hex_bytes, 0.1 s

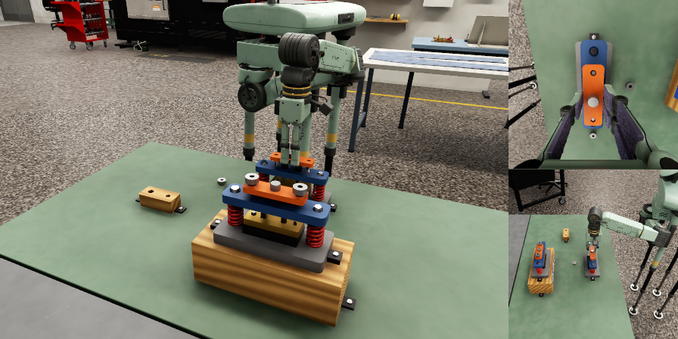R 98 373 811, 0 100 0, -39 0 -92, 31. Base. Camera 505, 0 46 89, 100 -1 0

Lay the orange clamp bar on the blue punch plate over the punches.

8007FE82D800800800D0F800800800
